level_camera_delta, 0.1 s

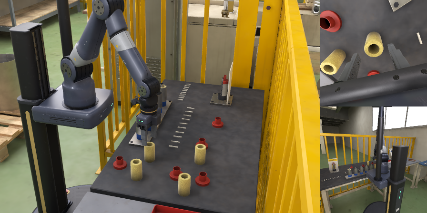R -41 804 1304, 0 100 0, 50 0 87, 60. Base. Camera 908, 0 45 89, 100 0 0

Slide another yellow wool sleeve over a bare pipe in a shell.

R501514501501501500500 B500500500
